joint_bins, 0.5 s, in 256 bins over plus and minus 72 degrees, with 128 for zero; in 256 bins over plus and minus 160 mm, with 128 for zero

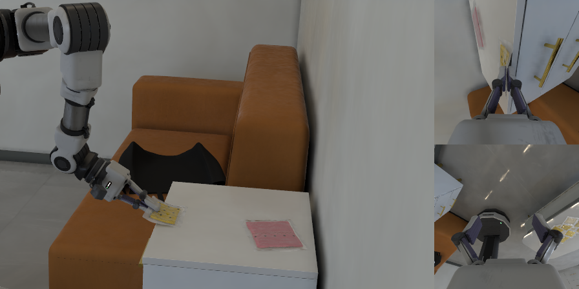R joints 126 0 67 0 -58 0, 680 -248 192, 0 0 -100, 0 -100 0, 96. L joints 106 -10 131 45 74 -67, 467 347 19, 60 61 -51, -36 -36 -86, 1. Torso joints 518. Camera 1651 -519 643, -71 63 -30, 65 76 6

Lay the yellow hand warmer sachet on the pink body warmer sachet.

128 128 128 128 128 128 255 150 134 138 125 120 118 0 128
